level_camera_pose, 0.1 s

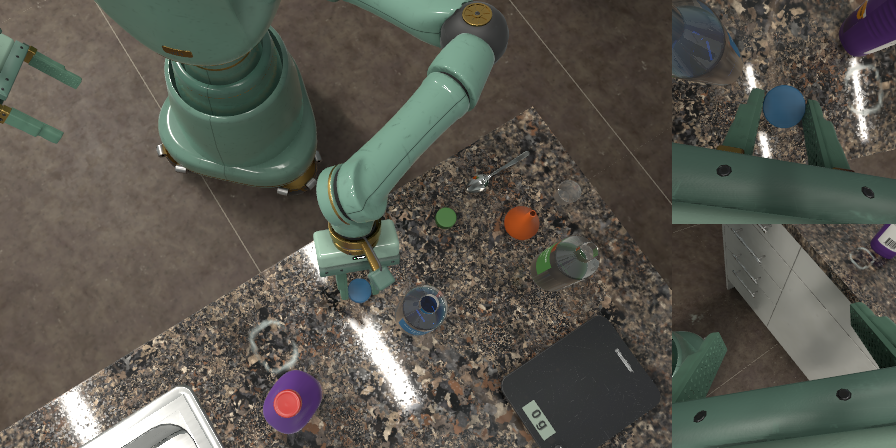R -405 910 403, 75 60 -26, 2 -42 -91, 110. L 38 968 140, 7 90 -44, -99 0 -17, 35. Camera 1125, 0 97 24, 100 0 0
R399728351575560474502458409110 L510742285507590456401500483035

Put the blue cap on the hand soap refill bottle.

L522733287512590457404500474026
